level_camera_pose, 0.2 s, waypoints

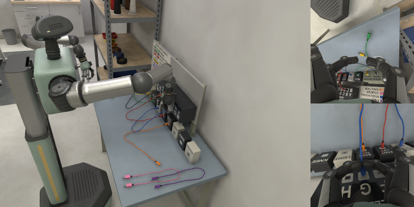R 136 841 1093, 3 99 12, -36 -10 93, 0, tips 0 -10 129, 23 77 145, 0 8 131, -23 78 145. L -442 871 1491, 36 92 -14, 15 9 98, 16, tips 0 18 129, 23 -101 131, 0 -16 130, -23 -103 129. Base. Camera 1020, 4 59 81, 100 -8 0
R534710523503599512464490593000t500500500i500500500m500500500r500500500 L389718623536592486515509598016t500500500i500500500m500500500r500500500 B500500500

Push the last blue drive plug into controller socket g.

R536709524506599513465490593000t500513492m500480485r500501500 Li500498498m500499500r500499500
